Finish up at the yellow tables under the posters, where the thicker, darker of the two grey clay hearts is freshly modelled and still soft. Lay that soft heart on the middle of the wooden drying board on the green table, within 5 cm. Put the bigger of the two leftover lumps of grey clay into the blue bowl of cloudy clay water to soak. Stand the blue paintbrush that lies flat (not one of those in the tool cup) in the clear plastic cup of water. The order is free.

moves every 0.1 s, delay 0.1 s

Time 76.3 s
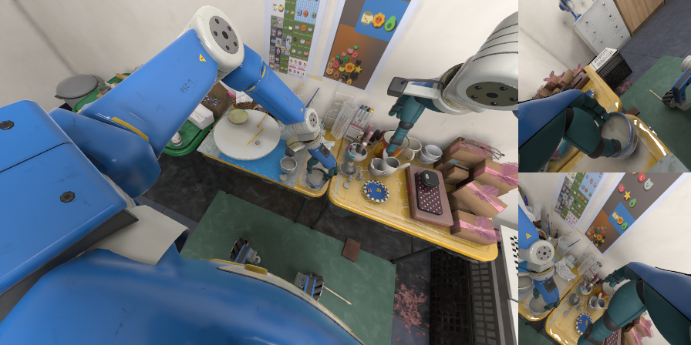C558 R572575322500600500542500591096t515488623i521606624m504606625e628545251 L554649341500600500410500544044t515482625i521423626m504424626e479545341

L461483505500498500500
L449492506500498500500
L446500507500497500500
L450510507
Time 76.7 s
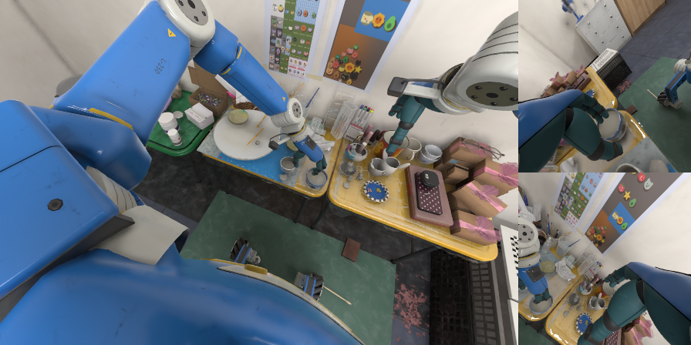C558 R572575322500600500542500591096t515488623i521606624m504606625e628545252 L540643343500600501409500542051t515486625i521420626m504421625e467536343

L457518507500498500500
L473524506
L489525505499499500500
L499517503
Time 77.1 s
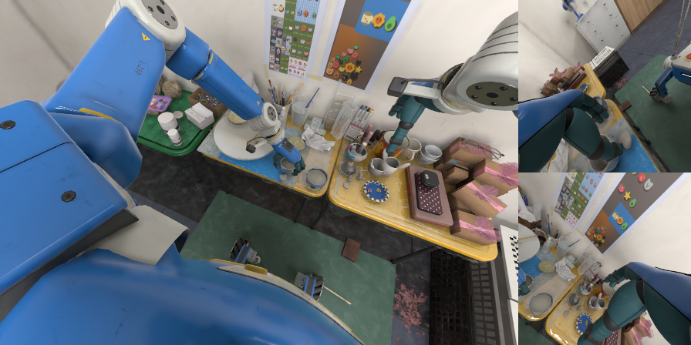C558 R573575322500600500542500591096t515488623i521606624m504606625e629545252 L526649345500600501408500540051t515486625i521420626m504421625e454538344

L501508502
hold
hold
hold
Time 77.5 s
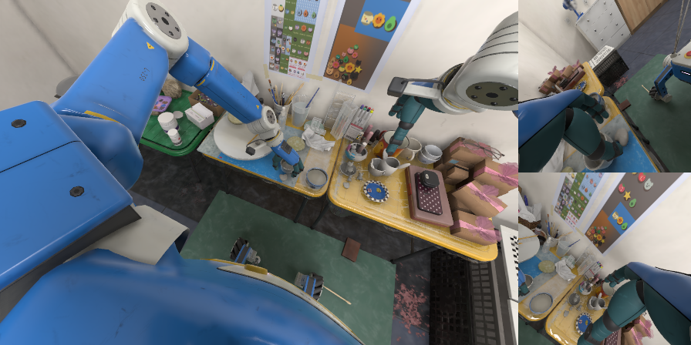C558 R572575322500600500542500591096t515488623i521606624m504606625e628545252 L525652345500600500408500539051t515486625i521420626m504420625e454542345

hold
L500513500
L500523500
L500529500
L500524501
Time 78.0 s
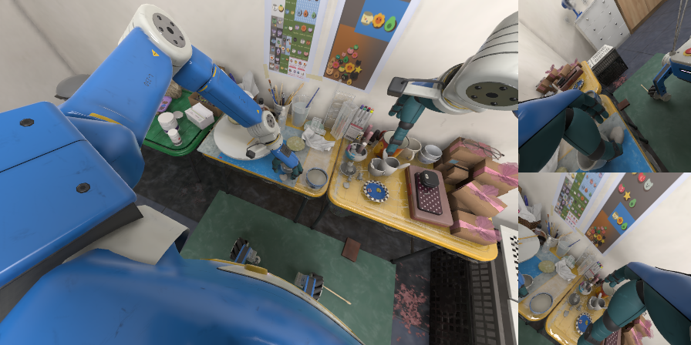C558 R572575322500600500542500591096t515488623i521606624m504606625e628545252 L525657345500600500408500539051t515486625i521420626m504420625e454546345

L500516500501500500500
hold
hold
hold
